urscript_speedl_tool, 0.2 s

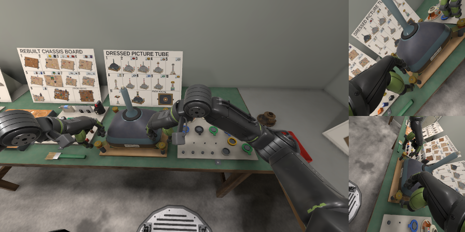R -47 404 264, 0 100 1, -95 0 30, 40, tips 15 20 125, 23 74 126, 6 75 125, -10 40 66, -22 39 60. L -302 428 274, 0 100 1, -34 1 -94, 38, tips 15 -21 125, 24 -74 126, 6 -74 125, -10 -40 66, -21 -39 60. Base. Head 2 47. Camera 524, 0 73 68, 100 0 0

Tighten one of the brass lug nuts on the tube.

speedl(in_tool([-0.001, 0.005, 0.004, 0.01, 0.02, -0.71]), a=5) # right
rq_move(156) # right
set_thumb([0.003, 0.014, -0.005]) # right
set_index([0.000, -0.006, -0.002]) # right
set_middle([0.000, -0.019, -0.002]) # right
set_ring([0.000, 0.000, 0.000]) # right
set_little([0.000, 0.000, 0.000]) # right
speedl(in_tool([-0.001, -0.003, 0.075, 0.00, 0.00, 0.00]), a=5) # left
rq_move(172) # left
set_thumb([0.000, -0.029, -0.005]) # left
set_index([-0.002, 0.017, -0.002]) # left
set_middle([0.000, 0.017, -0.003]) # left
set_ring([0.000, 0.000, 0.000]) # left
set_little([0.000, 0.000, 0.000]) # left
set_base([0.000, 0.000, 0.00])
set_head([0.00, 0.00])
